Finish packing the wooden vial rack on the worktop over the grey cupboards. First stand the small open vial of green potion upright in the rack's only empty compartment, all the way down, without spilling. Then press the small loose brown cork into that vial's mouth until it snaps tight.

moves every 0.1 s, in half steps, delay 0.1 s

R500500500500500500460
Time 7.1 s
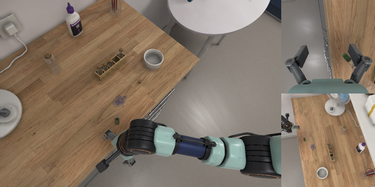C565 R493675279471596500433480571096e585623268

R501492507497504503460
R501480517492508506460
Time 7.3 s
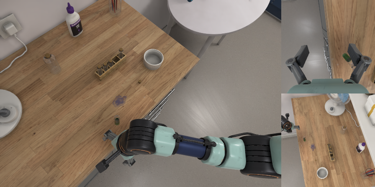C565 R493675279471596500433480571094e585623268

R501468527488514510465
R502460534484518513500
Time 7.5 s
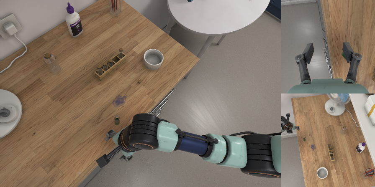C565 R493672281468595498437480575066e586623269

R503464542481520515500
R504476546481522518500
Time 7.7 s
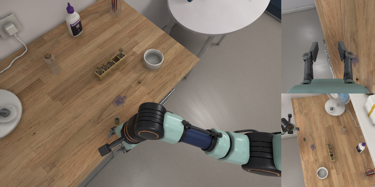C565 R493668284464593495442482579051e588624270

R505488550483522517500
R503494552481522515500
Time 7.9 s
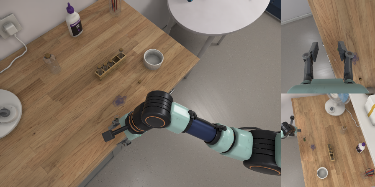C565 R494665291456589491452485586051e591624271

R503496554480522516500
R503500554481522518500
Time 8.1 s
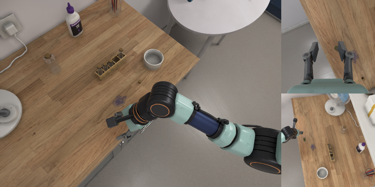C565 R494664297450586488460489591051e592625273

R503500549484520515500
R504500546486518514500
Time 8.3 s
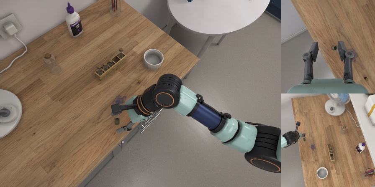C565 R494664301445582487466493594051e594625274

R503498536489514512500
R503498526491512508500
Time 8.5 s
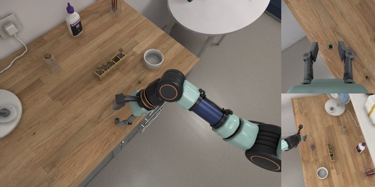C565 R495664307439578486475498597051e595625275

R500500513
hold
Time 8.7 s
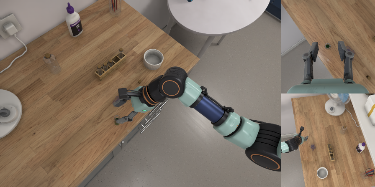C565 R495664310437576486478500598051e595625275

hold
R500504500
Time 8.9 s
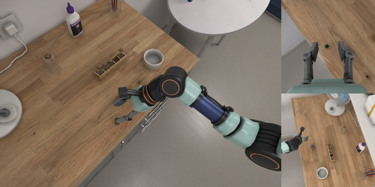C565 R495664310437576486478500598051e595625276

R497520497
R493540495
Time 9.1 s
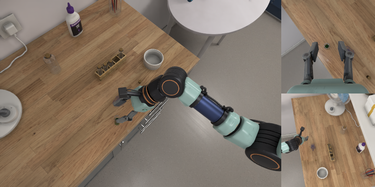C565 R495665310437576486478500598051e595625275

R492552493
R493556495500502503500
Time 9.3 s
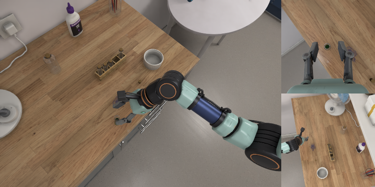C565 R494670309437576486478500598051e595625275

R493548495
R496534495
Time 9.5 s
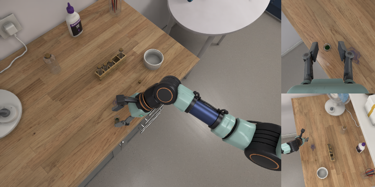C565 R493676308436575486479500598051e595625276

R499516498
R502506499
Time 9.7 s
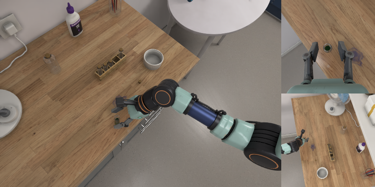C565 R492679308436575486479500598051e594625276

hold
hold
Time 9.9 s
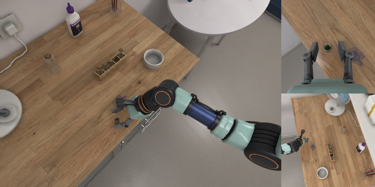C565 R493680308436575486479500598051e594625276

R500498500500500500460
R500500500500500500460
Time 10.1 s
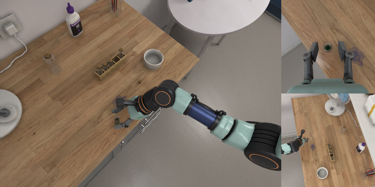C565 R493680308436575486479500598051e594625276

R500500500500500500460
R500500500500500500460
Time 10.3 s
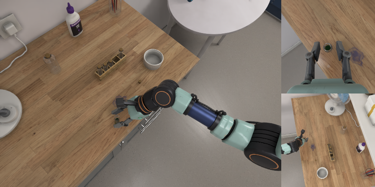C565 R493680308436575486479500598035e594625276

hold
hold
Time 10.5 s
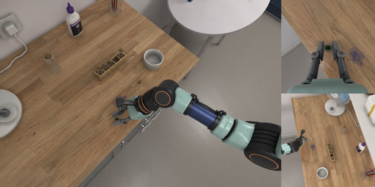C565 R493679308435575486479500598021e594625276

R500498500500498500500
R500488500500492500500
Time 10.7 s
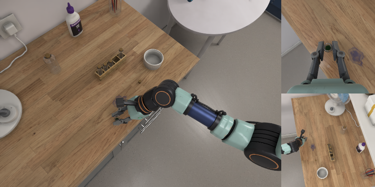C565 R493679308436575486479500598021e594625276

R500476500500486500500
R500464500500478500500
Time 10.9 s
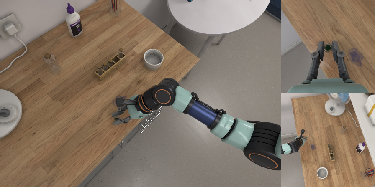C565 R493678308436575484475500597021e594625276

R500454497500470500500
R499448498499466498500
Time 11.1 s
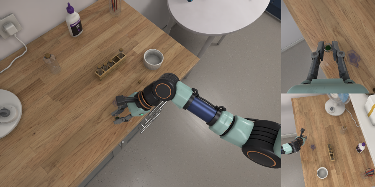C565 R493673308438575478466499594021e593624277

R499450498499466498500
R500448500500466500500
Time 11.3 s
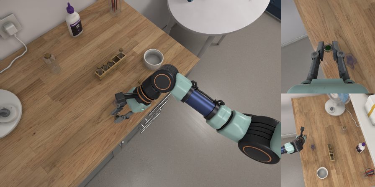C565 R493668308441575470455500589021e590623280

R502448499500464500500
R499450498499466498500
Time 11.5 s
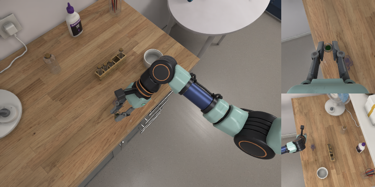C565 R493662307445575464444499583021e587622282

R496460498499468498500
R496478498499476498500
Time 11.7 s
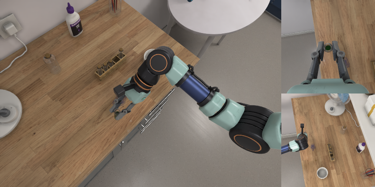C565 R493657307451576457434500575021e584620286

R494492499499484498500
R496498498500490500500
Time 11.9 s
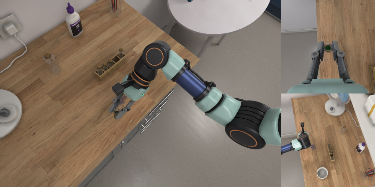C565 R492655307455576453428500569021e580618288

hold
R500500500
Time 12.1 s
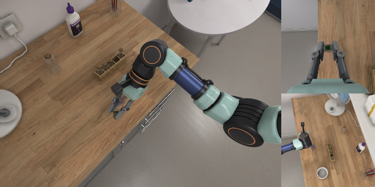C565 R492655307456576451426500567021e579617289

hold
hold
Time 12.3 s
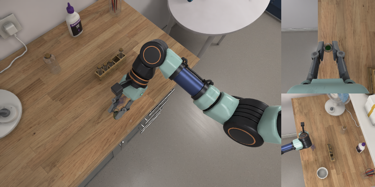C565 R492655307456576452426500567021e579617289

B504496500
B512488500
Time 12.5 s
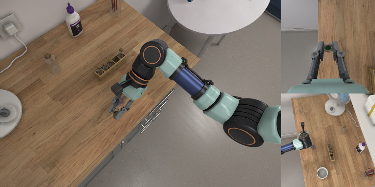C565 R492655307456576452426500567021e579617289

B521480500
B529472500
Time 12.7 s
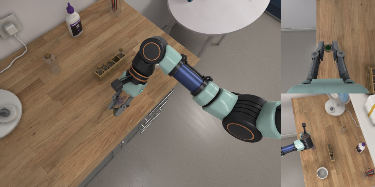C565 R492655312456576452426500567021e579617292

B535466500
B540461500
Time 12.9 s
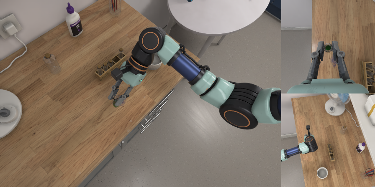C565 R491655321456576452426500567021e578617301

B544457499
B545456499
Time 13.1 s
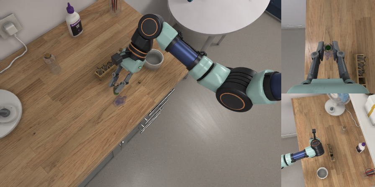C565 R490655334456576452426500567021e577617313

B546456500
B544457500
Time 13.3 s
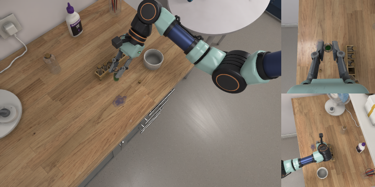C565 R490655345456576452426500567021e577617327

B541460500
B536465500
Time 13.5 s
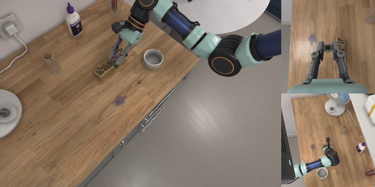C565 R489655362456576452426500567021e576617341

B529472500
B522479500
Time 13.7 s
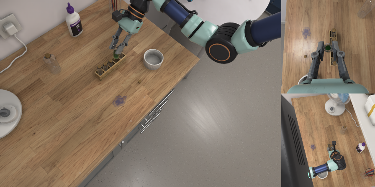C565 R489655373456576452426500567021e575617353

B515486500
B506494500
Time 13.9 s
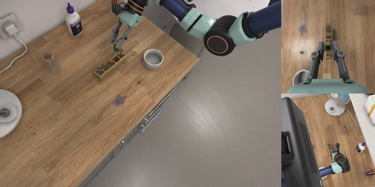C565 R488655379456576452426500567021e575617360

hold
hold
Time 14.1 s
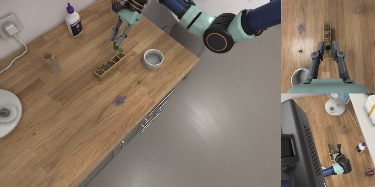C565 R488655380456576452426500567021e575617362

hold
hold
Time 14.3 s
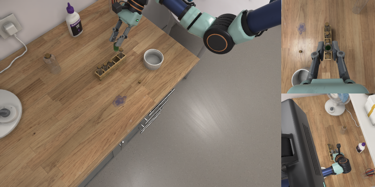C565 R488655380456576452426500567021e575617362

R499518493
R500538487
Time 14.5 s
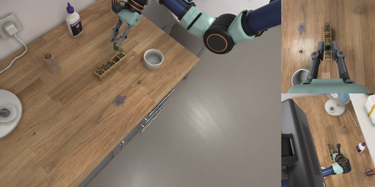C565 R488655379456576452426500567021e575617362

R500552490
R500558497
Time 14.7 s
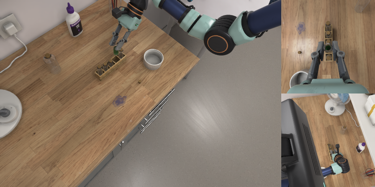C565 R488661378456576451426500567021e575618361

R500552500
R500544500
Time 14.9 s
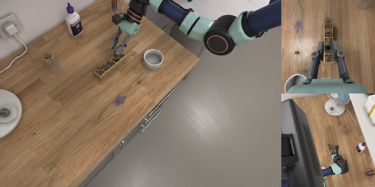C565 R488667378456575451426500567021e575618361

R500536500
R500534500
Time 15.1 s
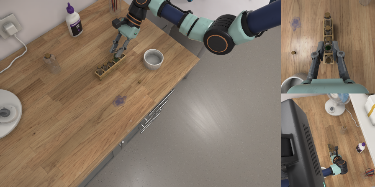C565 R488672378456575451426500567021e575617361

R500530500
R500526500
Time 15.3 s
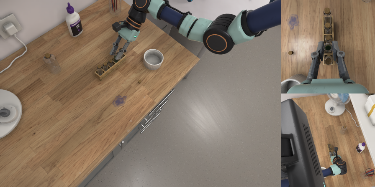C565 R488676378456576451426500567021e574617362

R500516500
hold
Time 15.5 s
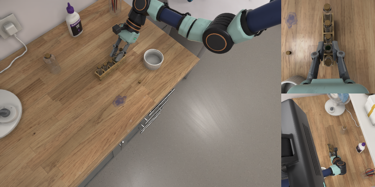C565 R488678378456575451426500567021e574617362

hold
R501502502500500500515
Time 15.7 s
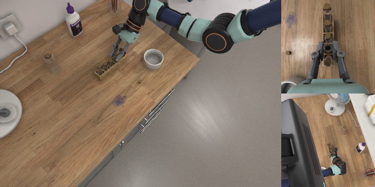C565 R488678378456576451426500567021e574617362

hold
hold
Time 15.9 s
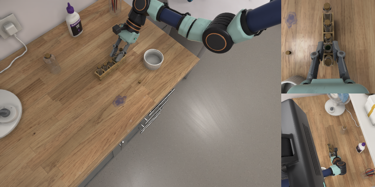C565 R488678378456575451426500567026e574617362

hold
R500486500
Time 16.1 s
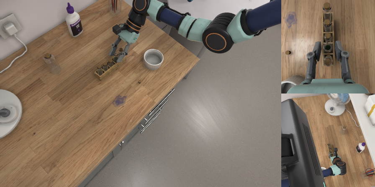C565 R488678378456575451426500567036e574617362

R503462503
R511440501500504500500
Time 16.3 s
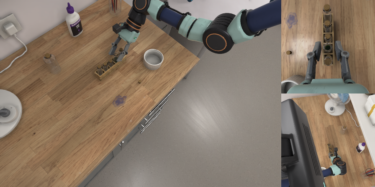C565 R488677378456576451426500567036e574617362

R524428491500508500500
R540446473500516497500
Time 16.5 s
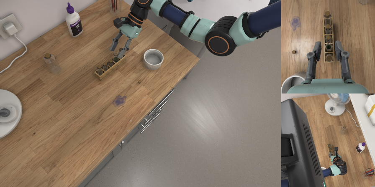C565 R489670378455576452427500568036e576618361

R558482451500528497500
R568514434499534498500
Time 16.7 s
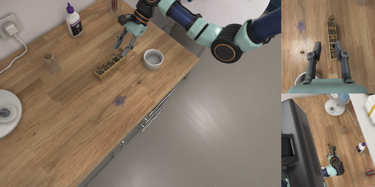C565 R493664376453576456431500572036e582621356

R571524432500534500500
R563534438500532500500
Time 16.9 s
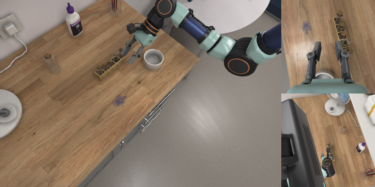C565 R503665367447577464444500583036e594625347

R557554446499528498500
R542558460500520500500
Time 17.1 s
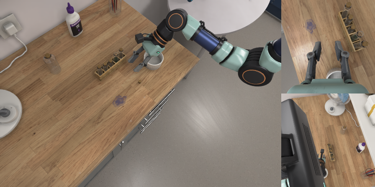C565 R509670360444577471454500589036e605627339

R527548476500514500500
R516532487500508500500
